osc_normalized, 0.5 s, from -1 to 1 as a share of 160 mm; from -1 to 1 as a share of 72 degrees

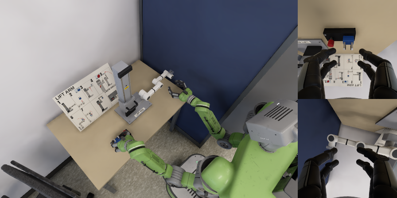R 593 -128 934, 98 -3 -17, -2 96 -28, 48, tips 18 -32 146, 18 32 147, -18 32 146, -18 -32 146. L 535 369 878, 65 5 -76, -7 100 0, 57, tips 18 37 147, 18 -36 147, -18 -37 147, -18 36 147. Base. Camera 164 486 1860, 41 -37 -83, -65 -76 2

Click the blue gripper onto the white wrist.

[0.106, -0.335, -0.040, 0.185, -0.062, -0.105, 0.24, 0.000, 0.000, 0.000, 0.000, 0.000, 0.000, 0.000, 0.000, 0.000, 0.000, 0.000, 0.000, -0.003, 0.005, -0.002, 0.001, -0.007, -0.004, 0.09, 0.000, 0.000, 0.000, 0.000, 0.000, 0.000, 0.000, 0.000, 0.000, 0.000, 0.000, 0.000, 0.000, 0.000, 0.000]
